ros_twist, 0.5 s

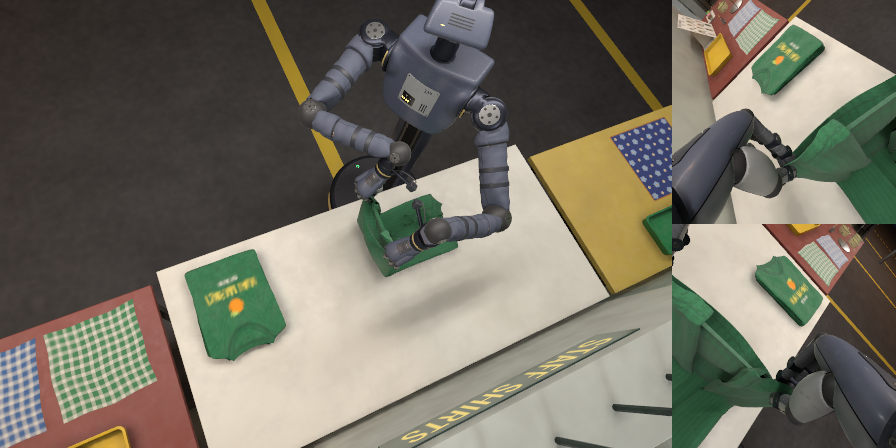R 451 63 305, -13 5 -99, 93 -35 -14, 1, tips 15 30 124, 21 46 124, 3 47 125, -13 47 122, -28 49 109. L 561 242 305, -11 8 -99, -81 57 14, 0, tips 14 -35 124, 21 -48 125, 8 -49 125, -13 -47 122, -27 -49 109. Base. Camera 1067 207 1584, -34 -13 -93, -59 80 11

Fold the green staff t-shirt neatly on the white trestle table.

right_twist: {linear: {x: -0.041, y: 0.025, z: 0.002}, angular: {x: 0.01, y: 0.02, z: 0.04}}
right_gripper: {position: 0.000}
right_thumb: {thumb_x: 0.000, thumb_y: 0.000, thumb_z: 0.000}
right_index: {index_x: 0.000, index_y: 0.000, index_z: 0.000}
right_middle: {middle_x: 0.000, middle_y: 0.000, middle_z: 0.000}
right_ring: {ring_x: 0.000, ring_y: 0.000, ring_z: 0.000}
right_little: {little_x: 0.000, little_y: 0.000, little_z: 0.000}
left_twist: {linear: {x: -0.039, y: 0.025, z: 0.003}, angular: {x: 0.03, y: 0.01, z: 0.03}}
left_gripper: {position: 0.000}
left_thumb: {thumb_x: 0.000, thumb_y: 0.000, thumb_z: 0.000}
left_index: {index_x: 0.000, index_y: 0.000, index_z: 0.000}
left_middle: {middle_x: 0.000, middle_y: 0.000, middle_z: 0.000}
left_ring: {ring_x: 0.000, ring_y: 0.000, ring_z: 0.000}
left_little: {little_x: 0.000, little_y: 0.000, little_z: 0.000}
cmd_vel: {linear: {x: 0.000, y: 0.000}, angular: {z: 0.000}}
